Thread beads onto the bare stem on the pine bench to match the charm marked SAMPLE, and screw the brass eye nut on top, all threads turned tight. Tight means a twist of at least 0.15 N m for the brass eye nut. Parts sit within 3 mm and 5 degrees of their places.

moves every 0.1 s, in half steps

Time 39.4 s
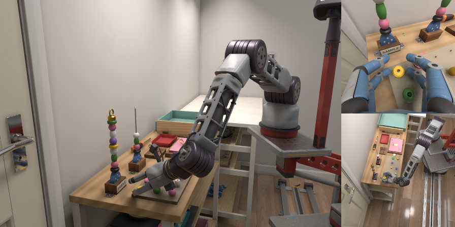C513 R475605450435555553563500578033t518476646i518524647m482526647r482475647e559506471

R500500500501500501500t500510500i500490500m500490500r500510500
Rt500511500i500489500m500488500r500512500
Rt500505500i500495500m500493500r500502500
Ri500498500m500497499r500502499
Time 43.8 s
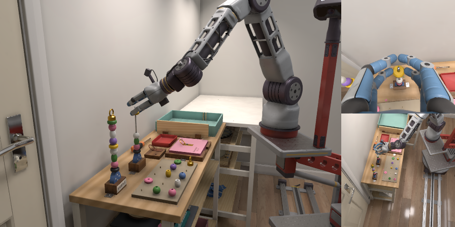C513 R465556498422554531537500593001t518491645i518507644m482521647r482481647e572456516

R500578500
R500562500
R500544500
R500528500t500499500
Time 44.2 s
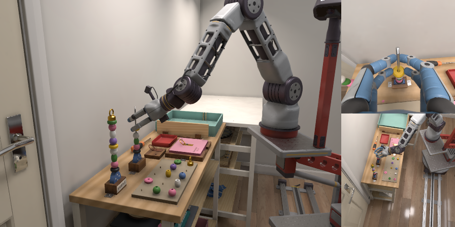C513 R465569498422554531537500593001t518491645i518507644m482521647r482481647e565463511

R500512500t500495501i500505501m500493498r500506498
R500504500t500487502i500514503m500501499r500498499
Rt500483502i500519503m500507500r500492500
Ri500516502m500507500r500492500
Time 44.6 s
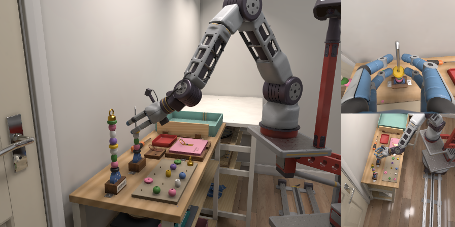C513 R465571498422554530536500593024t518479646i518519646m482523647r482478647e564463511

Rm500506500r500493500
Rr500497500
R501500499m500501500
R512500495
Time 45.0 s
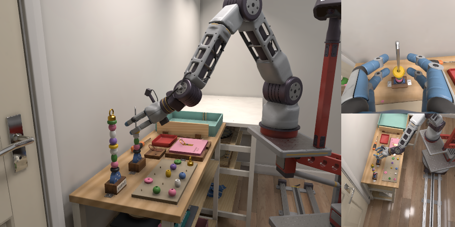C513 R465571498422555530536500593040t518472647i518528647m482528647r482472647e564463511

R526500490
R548500482
R564506475500496500500t500502500i500498500m500498500r500502500
R575524476500486500500t500502499
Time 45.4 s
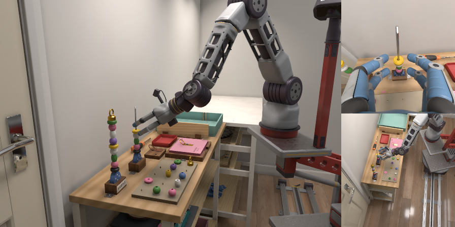C513 R475572495421554529535500594039t518473647i518528647m482528647r482472647e569461509

R578544482500478500500t500506498i500492498m500492498r500508498
R577556485500472500500t500502500i500498500m500497500r500502500
R574564487500468500500t500502500i500496499m500496499r500504499
R569562490500468500500t500499501i500502501m500502501r500499501
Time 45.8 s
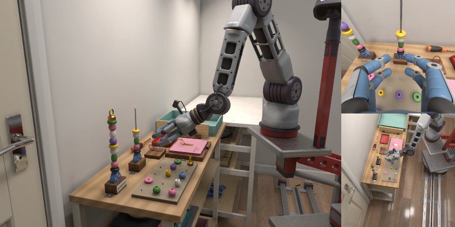C513 R489581491417554516519500598031t518476646i518523646m482523646r482477646e571461505

R561558491501470499500
R547542493501476499500
R529526496499486499500r500499500
R513512499499494499500
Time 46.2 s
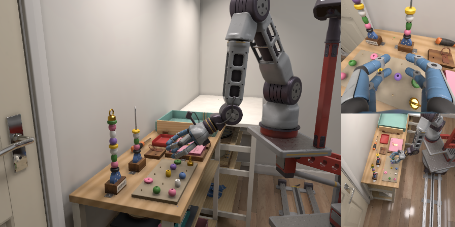C513 R502592489416555499499500600033t518476647i518524647m482525647r482476647e568465502

R503504500500498500500
R500500500
hold
R500502500
R497514500
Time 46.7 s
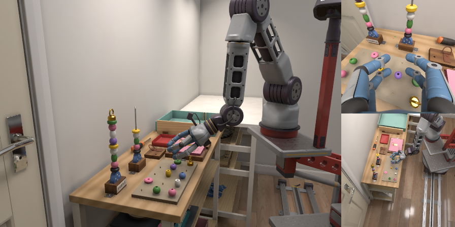C513 R502593489416554499498500600033t518476647i518524647m482525647r482475646e568466501

R494528500
R494542500
R496546498
R499540499
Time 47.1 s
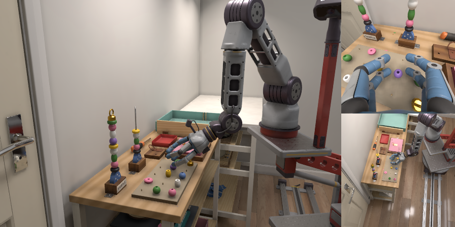C513 R501599489416555499498500600033t518476647i518524647m482525647r482475646e562473497

R500530500t500502500i500498500m500498500r500501500
R500518500t500505500i500495500m500495500r500505500
Rt500508500i500491500m500491500r500508500
Rt500510500i500489500m500489500r500511500
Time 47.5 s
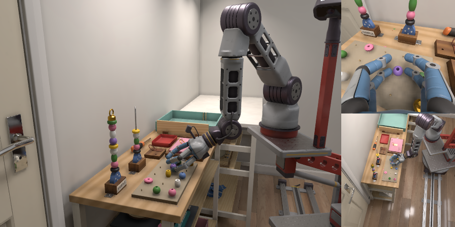C513 R501605489416554499498500600024t518481647i518520647m482520647r482479647e560477495

R500498500499500501500t500505500i500495500m500495500r500505500
Rt500502500i500498500m500498500r500502500
R500500500500500500500t500502499i500496498m500493497r500507497
Rt500505497i500491496m500488495r500512495
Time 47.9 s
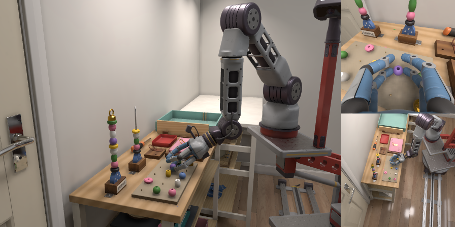C513 R501605489416554498498500600012t518486646i518514646m482518648r482481647e560477495

R500498500t500507497i500488495m500485494r500515494
R500486500
R499470499i500496498
R494448500501502499500t500499500i500502500m500490496r500510496
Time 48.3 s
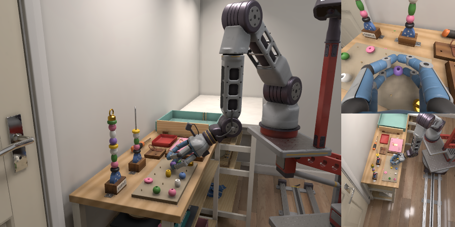C513 R501602489416554498498500600000t518492644i518505643m482517647r482482647e562474497

R487430504501506499500t500496501i500506502m500494498r500505498
R476414506500512500500
R466406507500518500500t500501500i500500501m500489496r500510496
R463400506500520500500t500505499i500493498m500485495r500515495
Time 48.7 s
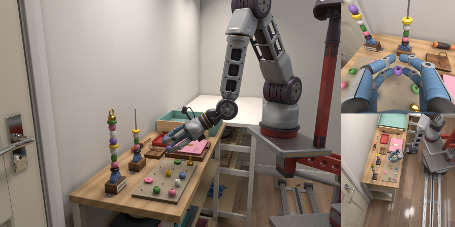C513 R496584490416554506507500600005t518489645i518510644m482517647r482482646e572461506

R463400506500520500500t500505498i500493497
R461402508500518500500m500486495
R460402509500518500500t500501499
R458404510500520500500t500495501i500506502m500495498r500506498
